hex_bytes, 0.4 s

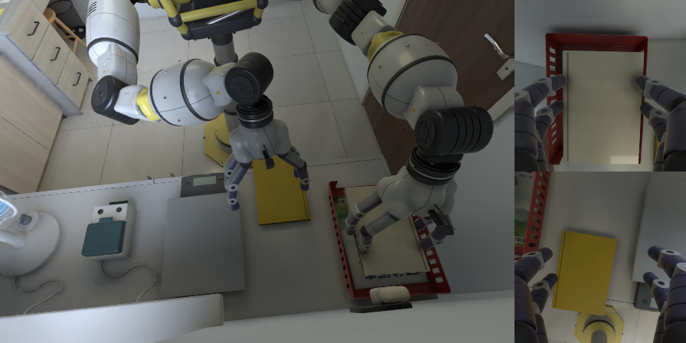R -9 704 321, 8 94 -32, -96 -1 -27, 187, tips 29 -106 235, 29 106 235, -29 106 235, -29 -106 235. L 320 707 173, 0 95 -31, -100 -2 -7, 134, tips 30 81 236, 29 -78 235, -29 -91 235, -29 98 234. Camera 1629, -5 88 47, 100 6 0

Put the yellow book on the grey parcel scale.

7E25EC8B47F97EF7E912F80080080080080080080080080080080080080B7BB8097F7809806696800800800800800800800800800800800800
